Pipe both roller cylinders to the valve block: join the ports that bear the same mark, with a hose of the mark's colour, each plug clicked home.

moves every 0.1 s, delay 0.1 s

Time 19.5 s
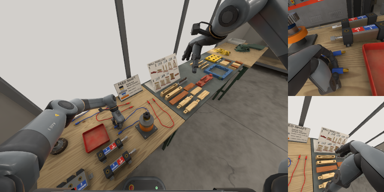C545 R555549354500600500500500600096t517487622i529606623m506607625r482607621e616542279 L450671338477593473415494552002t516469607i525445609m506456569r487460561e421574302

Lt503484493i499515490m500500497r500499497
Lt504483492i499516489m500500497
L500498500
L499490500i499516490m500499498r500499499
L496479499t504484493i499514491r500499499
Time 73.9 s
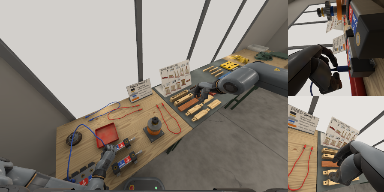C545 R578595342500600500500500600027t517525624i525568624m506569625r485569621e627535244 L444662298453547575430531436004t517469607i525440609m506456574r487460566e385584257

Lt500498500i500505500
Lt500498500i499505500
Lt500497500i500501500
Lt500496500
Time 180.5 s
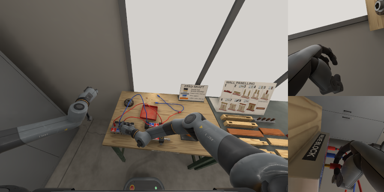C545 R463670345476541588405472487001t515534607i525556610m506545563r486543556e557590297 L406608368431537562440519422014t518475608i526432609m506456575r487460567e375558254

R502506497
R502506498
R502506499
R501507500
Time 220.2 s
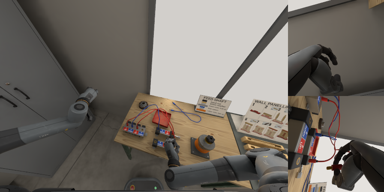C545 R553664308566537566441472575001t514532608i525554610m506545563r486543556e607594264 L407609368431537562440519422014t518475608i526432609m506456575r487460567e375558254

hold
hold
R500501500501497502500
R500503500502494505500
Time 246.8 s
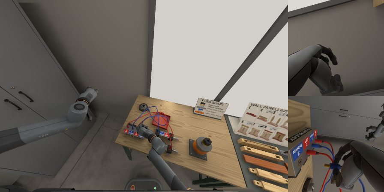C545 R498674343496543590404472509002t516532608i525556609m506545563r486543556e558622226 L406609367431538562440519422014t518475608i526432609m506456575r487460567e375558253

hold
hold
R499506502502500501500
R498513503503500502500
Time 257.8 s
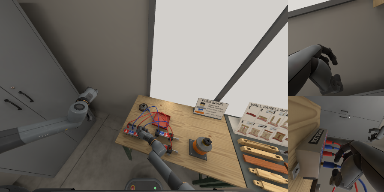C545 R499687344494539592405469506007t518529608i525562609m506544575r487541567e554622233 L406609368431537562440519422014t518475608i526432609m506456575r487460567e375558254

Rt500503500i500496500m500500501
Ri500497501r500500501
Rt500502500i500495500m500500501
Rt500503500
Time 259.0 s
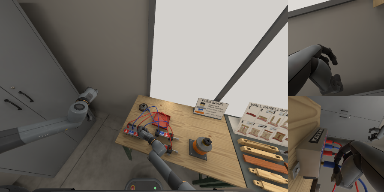C545 R499688344494539592405469506000t517536607i525554608m506544572r487540564e554622234 L407609368431538562440519422014t518475608i526432609m506456575r487460567e375558254

R500505499m500500497
R501507498m500500497r500500497
R502508499m500500497
R503510500
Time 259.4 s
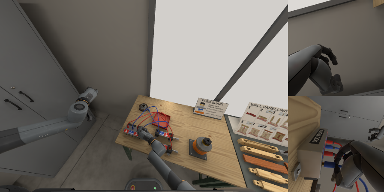C545 R498688344493538592405468506000t517536606i525554608m506544568r487540560e553622235 L406609368431537562440519422014t518475608i526432609m506456575r487460567e375558254

R503511499m500500497r500501497
R504513499
R505514499
Ri499489495m500501498r500501499
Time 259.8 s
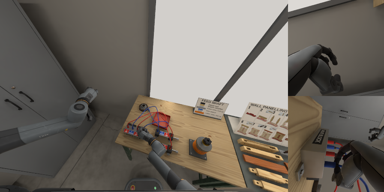C545 R498690345493538592406468506000t516537605i525554608m506544565r487541557e553622237 L407609368431537562440519422014t518475608i526432609m506456575r487460567e375558254

hold
hold
R505512500
R505513500
R505514499
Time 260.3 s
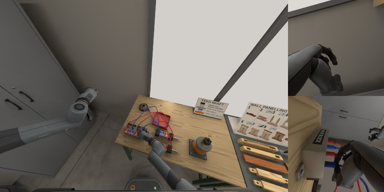C545 R498690345493538592406468506000t516537605i525554608m506545563r487542557e553622238 L407609368431537562440519422014t518475608i526432609m506456575r487460567e375558254

R505515499
hold
hold
R505512500t503508497i499489495r500501500
R505510500t503504499i500495497m500499503r500500502
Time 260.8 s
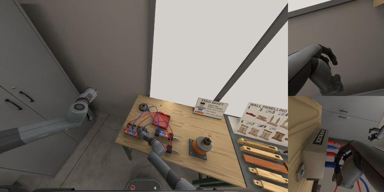C545 R498690345493537592406467506000t516537605i525554608m506545563r487542557e553622238 L406609368431537562440519422014t518475608i526432609m506456575r487460567e375558255

R505508500t502495502i501505500m500498507r500498506
R505507500t501489502i501512501m500499507r500499507
R504506500t501487502i501513501m500499508r500499506
R502502499t501489502i501510501m500500506r500499507
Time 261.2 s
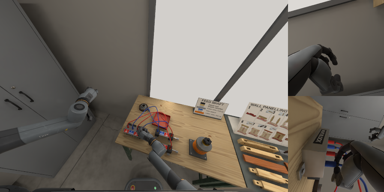C545 R499691344493539592405468506002t517534607i525560608m506543569r487541562e553622237 L407609368431537562440519422014t518475608i526432609m506456575r487460567e376558254

R500496494t500496500i500505500m500500506r500499506
R500491486i500501500r500499505
R500480476i500498500m500501502r500500502
R500470467m500500499r500500499
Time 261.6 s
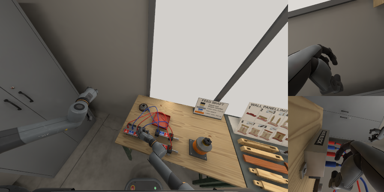C545 R499690341494539592405469507016t517524608i526570609m506543576r487540569e554622232 L406609367431538562440519422014t518475608i526432609m506456575r487460567e375558253

R500457466m500500499r500500497
R500450471m500500499
R500455481
R500467490
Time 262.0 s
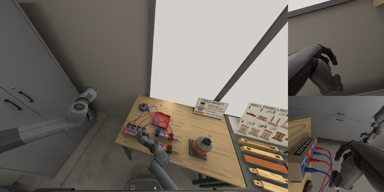C545 R499672327494539592405469507015t517525607i526568609m506544575r487540567e561619212 L406609368431537562440519422014t518475608i526432609m506456575r487460567e375558254

R500482497
hold
hold
hold
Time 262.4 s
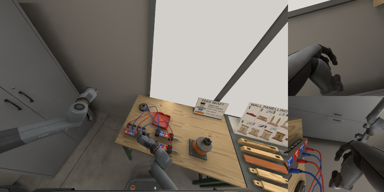C545 R499663324493539592405469506015t517525607i526568609m506544575r487540567e564617207 L406609368431538562440519422014t518475608i526432609m506456575r487460567e375558253

B500500501
B503500508
B507500522
R499501501 L499501501 B512500538
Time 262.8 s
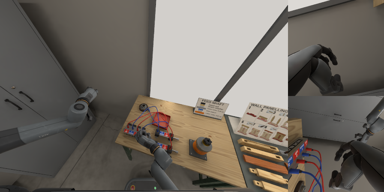C545 R499663324493539592405469506015t517525607i526568609m506544575r487540567e563617207 L406609368431537562440519422014t518475608i526432609m506456575r487460567e375558254

B517501552
R498500501 L497502501 B521501562
B523501569
L499500500 B523502571
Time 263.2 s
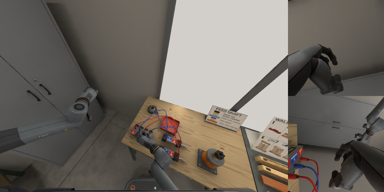C545 R499663324493539592405469506015t517525607i526568609m506544575r487540567e563617207 L406609367431537562440519422014t518475608i526432609m506456575r487460567e375558253

B523502572
R500500499 L500499498 B522502568
B521501560
B517501550
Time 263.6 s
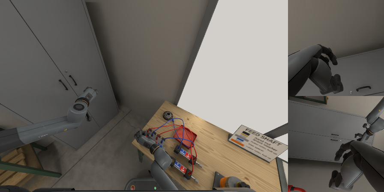C545 R499663324493539592405469506015t517525607i526568609m506544575r487540567e563617207 L406609367431538562440519422014t518475608i526432609m506456575r487460567e375558253

L501500501 B513501538
B508501524
L502499498
R502499498 L503499498
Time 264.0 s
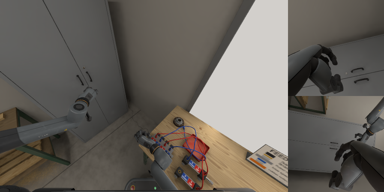C546 R499663324494539592405469507015t517525607i526568609m506544575r487540567e563617206 L406609367431538562440519422014t518475608i526432609m506456575r487460567e376558253

hold
L501499500
hold
hold
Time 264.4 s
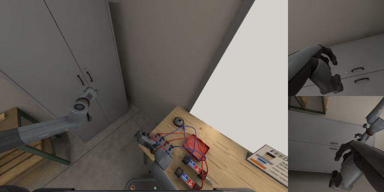C545 R499663324493539592405469506015t517525607i526568609m506544575r487540567e563617207 L406609368431537562440519422014t518475608i526432609m506456575r487460567e375558254

hold
hold
hold
hold
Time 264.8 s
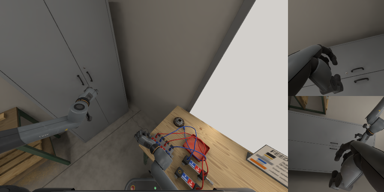C545 R499663324493539592405469506015t517525607i526568609m506544575r487540567e563617207 L407609368431538562440519422014t518475608i526432609m506456575r487460567e375558253

R513490503499497500500
R526481506497493500500
R533476507494487500500
R536475508492482499500
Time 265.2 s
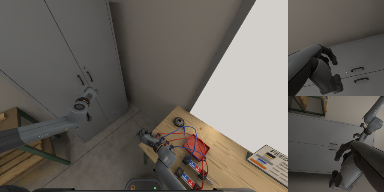C545 R505659325489541591405469502015t517525607i526568609m506544575r487540567e575616210 L407609368431538562440519422014t518475608i526432609m506456575r487460567e376558254

R537476509491480498500
R536478509490478497500
R534481508490475496500
R534484508490474495500e536430565
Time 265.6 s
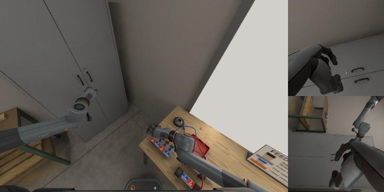C545 R518649327466553578407471479015t517525607i526568609m506544575r487540567e611597235 L406609368431537562440519422014t518475608i526432609m506456575r487460567e375558253

R536487509489473493500e518440556
R536490508489473492500
R536493508490472491500
R534496507491472490500 L501499500
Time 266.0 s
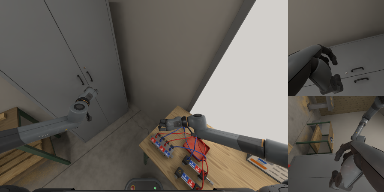C545 R533644330446567552418473449015t517525607i526568609m506544575r487540567e622572259 L407609367431538562440519422014t518475608i526432609m506456575r487460567e375558253

R533498507492472489500 L500500500
R532500506493472488500
R531500506494472488500
R532501505496472488500
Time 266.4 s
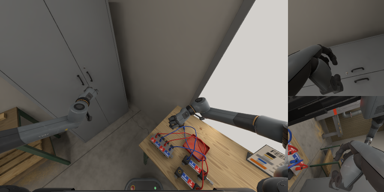C545 R548643332443579521441477423015t517525607i526568609m506544575r487540567e617565275 L407609368431537562440519422014t518475608i526432609m506456575r487460567e375558253

R533501505497472487500
R533502505498472487500
R533502505500472487500
R533502505501472487500
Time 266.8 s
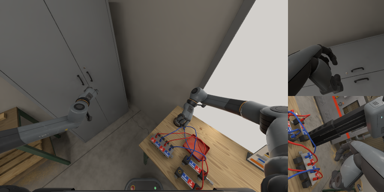C545 R563643333455589496473482406015t517525607i526568609m506544575r487540567e608563287 L407609368431537562440519422014t518475608i526432609m506456575r487460567e375558253

R532501505502473487500
R532502504503472487500
R533502505504472488500
R533502506506472489500
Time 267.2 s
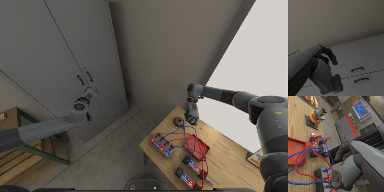C545 R578644335476596486509487401015t517525607i526568609m506544575r487540567e602559294 L407609367431538562440519422014t518475608i526432609m506456575r487460567e375558253

R532503506507472489500
R531503506508472489500e502481501
R530503507509472491500
R528504508509472492500
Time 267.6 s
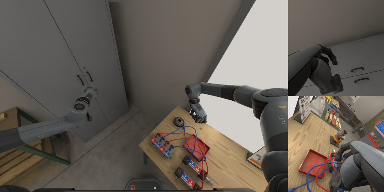C545 R593645337498600491546493411015t517525607i526568609m506544575r487540567e602552295 L407609368431537562440519422014t518475608i526432609m506456575r487460567e375558253

R527506509510473493500
R527509511511473494500
R526514512512473495500
R524522515512474497500
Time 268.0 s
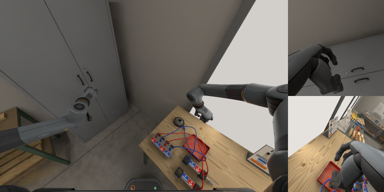C545 R606648342509599507577498437015t517525607i526568609m506544575r487540567e606546292 L407609368431538562440519422014t518475608i526432609m506456575r487460567e375558254

R522532517512474498500
R518544517512473499500
R512555515511476500500
R501561510508484501500
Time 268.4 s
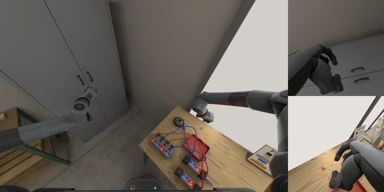C545 R616661350505596528596503472015t517525607i526568609m506544575r487540567e608550289 L407609368431537562440519422014t518475608i526432609m506456575r487460567e375558254

R490562504505491501500
R478554497
R470543491
R466529487
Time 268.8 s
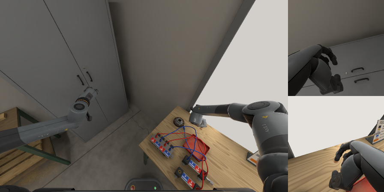C545 R612686352498593536599506489015t517525607i526568609m506544575r487540567e600567292 L406609367431538562440519422014t518475608i526432609m506456575r487460567e375558253

R467519486
R475511489
R483507492
R492503496
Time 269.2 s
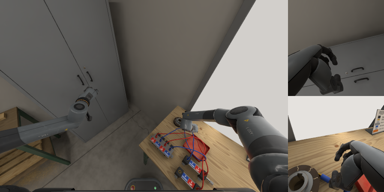C545 R599696348499593536599506488015t517525607i526568609m506544575r487540567e594575294 L407609368431538562440519422014t518475608i526432609m506456575r487460567e375558254

hold
R500500500
hold
R499501501
R498506504500501500500
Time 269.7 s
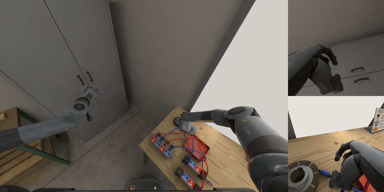C545 R597696347499593536599506488015t517525607i526568609m506544575r487540567e593576294 L407609368431537562440519422014t518475608i526432609m506456575r487460567e375558253

R496512508500502500500
R495520509500502500500
R495524509
R497521505
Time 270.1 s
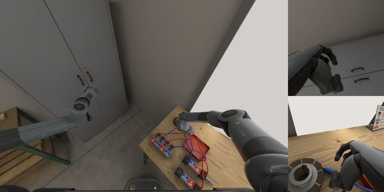C545 R596702350499593536599506486015t517525607i526568609m506544575r487540567e588582294 L407609368431538562440519422014t518475608i526432609m506456575r487460567e375558253

R499515501
R500508500
hold
R500500500
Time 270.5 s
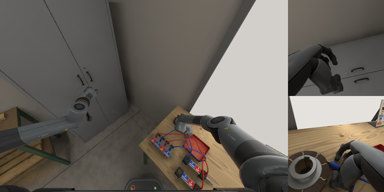C545 R595709351499593536599506486015t517525607i526568609m506544575r487540567e581589292 L407609368431538562440519422014t518475608i526432609m506456575r487460567e375558253

hold
hold
hold
hold
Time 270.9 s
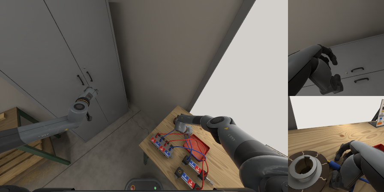C545 R595709351499593536599506486015t517525607i526568609m506544575r487540567e581589292 L407609368431538562440519422014t518475608i526432609m506456575r487460567e375558253

hold
hold
R500501500
hold
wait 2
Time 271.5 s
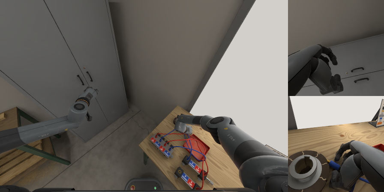C545 R595709351499593536599506486015t517525607i526568609m506544575r487540567e581590292 L407609368431538562440519422014t518475608i526432609m506456575r487460567e375558253

Rt500503500i500497500
Rt500504500i499495500
Rt500504500
Rt500503500i499495500
Ri499495500
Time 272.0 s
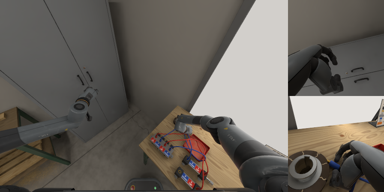C545 R595709351499593536599506486009t517528607i525563609m506544575r487540567e581590292 L407609368431537562440519422014t518475608i526432609m506456575r487460567e375558253

Rt500502500i499495500
Rt500502500i499495500
Rt501502499i500496498m500500499
R500501500t501509496i499490494m500500497r500500498
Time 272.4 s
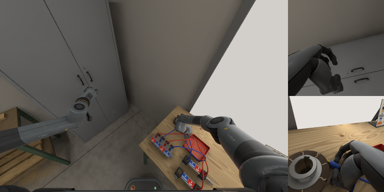C545 R595709351499593536599506486005t517530608i525559609m506544575r487540567e581590292 L407609368431537562440519422014t518475608i526432609m506456575r487460567e375558254

Rt502516493i499485490r500500497
Rt502517493i499484490m500500497
Rm500500497r500500497
R498501500m500500497r500500497
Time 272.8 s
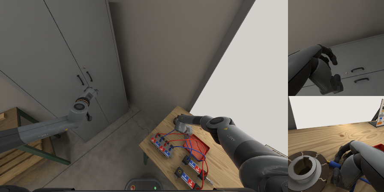C545 R595709351500593536599506486002t517533606i525558609m506544572r487540564e581590292 L407609368431537562440519422014t518475608i526432609m506456575r487460567e375558253

Rm500500497
Rm500500497r500500497
R498502500500500500500
Rt503514494i499483490m500500497r500500497
